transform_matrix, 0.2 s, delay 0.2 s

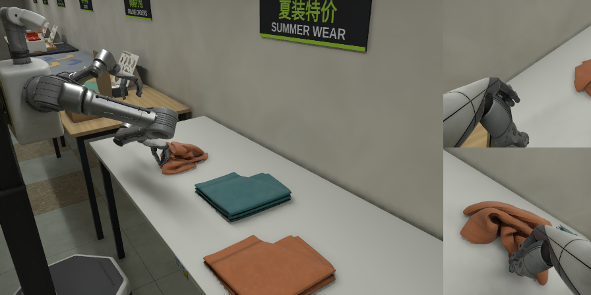R 521 -106 819, 3 -2 -100, 88 -47 4, 0, tips 17 41 136, 25 51 134, 7 54 137, -11 52 132. L 558 249 1065, 0 0 -100, -100 0 0, 65, tips 12 -10 134, 25 -91 135, 6 -92 135, -11 -92 131. Base. Camera -158 -1598 1587, 52 75 -40, 81 -58 -4
right matrix: 0.472 0.881 0.031 0.521 0.882 -0.471 -0.018 -0.106 -0.001 0.036 -0.999 0.819; gripper: 0.000; thumb: 0.017 0.041 0.136; index: 0.025 0.051 0.134; middle: 0.007 0.054 0.137; ring: -0.011 0.052 0.132
left matrix: 0.000 -1.000 -0.002 0.558 -1.000 0.000 -0.002 0.249 0.002 0.002 -1.000 1.065; gripper: 0.065; thumb: 0.012 -0.010 0.134; index: 0.025 -0.091 0.135; middle: 0.006 -0.092 0.135; ring: -0.011 -0.092 0.131
base: 0.000 0.000 0.000

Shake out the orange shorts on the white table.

right matrix: 0.472 0.881 0.028 0.521 0.882 -0.471 -0.016 -0.106 -0.001 0.032 -0.999 0.817; thumb: 0.023 0.082 0.115; index: 0.020 0.034 0.126; middle: 0.006 0.040 0.129
left matrix: 0.000 -1.000 -0.002 0.558 -1.000 0.000 0.000 0.249 0.000 0.002 -1.000 1.065; gripper: 0.064; middle: 0.006 -0.091 0.135
